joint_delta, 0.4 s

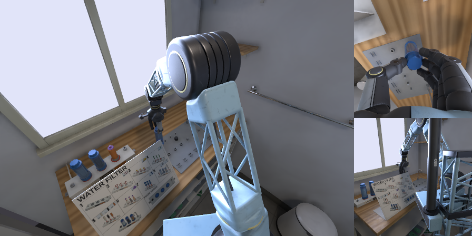R joints -28 27 -6 102 4 49 0, 673 257 1014, 4 2 -100, 94 34 5, 35, tips 0 -27 175, 30 22 177, 0 31 179, -30 22 177. Torso joints 475. Base. Camera 24 195 1637, 76 -8 -64, -10 -99 0

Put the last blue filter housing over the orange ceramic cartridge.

R500493500493499514501485t500508498i500500500m500489498r500500500 B500500500
